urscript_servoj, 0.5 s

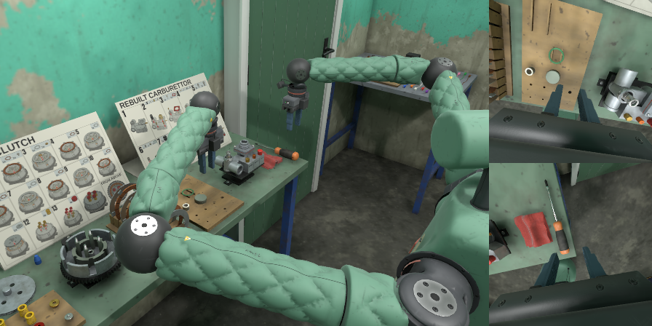R joints 127 58 -118 106 109 -89 -136, 732 -368 972, 0 0 -100, -2 -100 0, 46. L joints 99 30 -84 95 -82 99 -115, 797 43 954, 0 0 -100, 0 -100 0, 30. Torso joints 451. Base. Camera 49 835 1626, 52 -68 -52, -79 -61 2
servoj([2.2213, 1.0072, -2.0531, 1.8453, 1.9020, -1.5585, -2.3716]) # right
rq_move(149) # right
servoj([1.7305, 0.5212, -1.4707, 1.6498, -1.4240, 1.7268, -1.9990]) # left
rq_move(186) # left
set_torso([0.451])
set_base([0.000, 0.000, 0.0000])

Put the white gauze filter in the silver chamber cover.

servoj([2.2220, 1.0075, -2.0526, 1.8433, 1.9031, -1.5601, -2.3737]) # right
servoj([1.6990, 0.6852, -1.4996, 1.7364, -1.4521, 1.6972, -2.0842]) # left
set_torso([0.450])
set_base([0.000, 0.000, 0.0006])
